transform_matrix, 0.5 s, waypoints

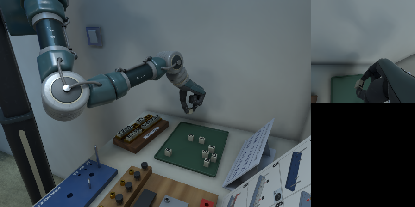R 448 -355 102, -1 1 -100, 99 -14 -1, 5, tips 15 34 124, 15 64 125, 6 44 64, -10 41 57, -21 41 52. Base. Camera -40 -849 439, 51 76 -41, 82 -57 -2
matrix: 0.139 0.990 -0.007 0.448 0.990 -0.139 0.008 -0.355 0.007 -0.008 -1.000 0.102; gripper: 0.005; thumb: 0.015 0.034 0.124; index: 0.015 0.064 0.125; middle: 0.006 0.044 0.064; ring: -0.010 0.041 0.057; little: -0.021 0.041 0.052
base: 0.000 0.000 0.000

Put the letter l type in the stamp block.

matrix: 0.842 0.540 -0.006 0.347 0.540 -0.842 0.005 -0.242 -0.003 -0.007 -1.000 0.099; gripper: 0.000; thumb: 0.016 0.046 0.120; index: 0.017 0.053 0.122; middle: 0.006 0.045 0.063; ring: -0.010 0.043 0.056; little: -0.021 0.041 0.051
